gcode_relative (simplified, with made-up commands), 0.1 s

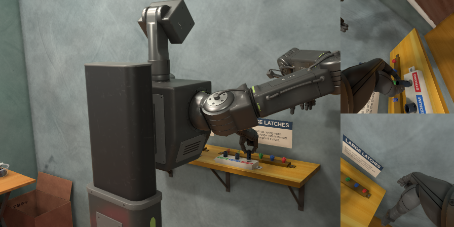R 535 -216 237, 0 0 -100, 100 0 0, 81, tips 13 -10 103, 18 89 104, 3 90 105, -11 90 102, -24 88 86. L 493 -44 62, 28 18 -94, -55 84 0, 5, tips 13 -27 104, 13 -52 105, 6 -37 55, -8 -35 49, -18 -34 45. Camera -734 -759 504, 72 66 -20, 67 -74 -3

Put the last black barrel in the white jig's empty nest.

T2 G91 G1 X-0.2 Y-1.2 Z-1.4 A-0.2 B0.2 C0.0 S0.0
